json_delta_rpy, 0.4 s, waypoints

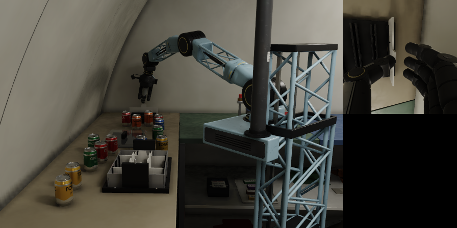R 1064 -138 970, 36 -6 -93, 68 -67 30, 16, tips 0 -21 176, 30 18 178, 0 19 178, -30 19 178. Base. Camera -754 1198 1362, 74 -64 -22, -65 -76 0

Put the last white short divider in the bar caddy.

{"arm": {"position": {"x": 1.2, "y": 1.4, "z": -38.5}, "rotation": {"roll": 0.4, "pitch": 0.9, "yaw": 0.0}, "grip": 0.04, "thumb": {"thumb_x": 0.0, "thumb_y": 5.0, "thumb_z": 0.0}, "index": {"index_x": 0.0, "index_y": -5.0, "index_z": 0.0}, "middle": {"middle_x": 0.0, "middle_y": -6.0, "middle_z": 0.0}, "ring": {"ring_x": 0.0, "ring_y": -5.0, "ring_z": 0.0}}}
